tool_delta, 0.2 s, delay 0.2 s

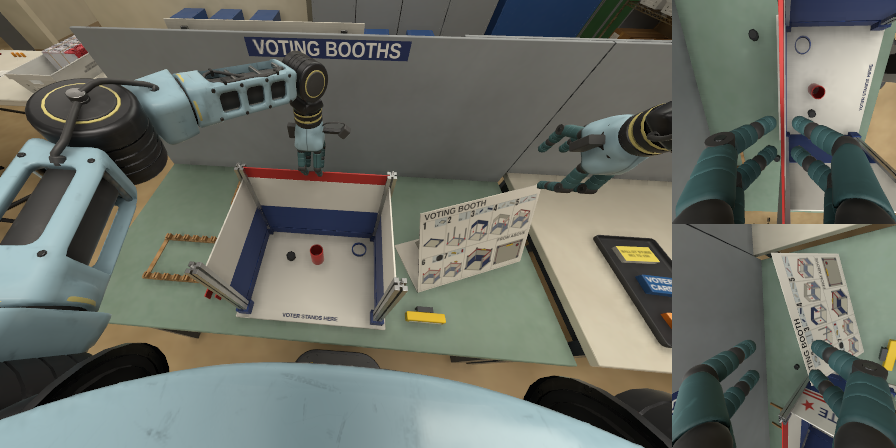R 425 299 334, 11 85 52, -6 52 -85, 56, tips 19 -37 131, 19 36 131, -19 36 131, -19 -36 131. L -60 413 459, -1 100 2, -10 2 -99, 15, tips 19 16 131, 19 -16 131, -19 -15 131, -19 16 131. Base. Camera 777, 0 83 56, 100 0 0

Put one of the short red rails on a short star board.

R500500500500500500501t500499500i500500500m500500500r500499500 L411537465499498535501t500500499i500500500m500500500r500500500 B500500500
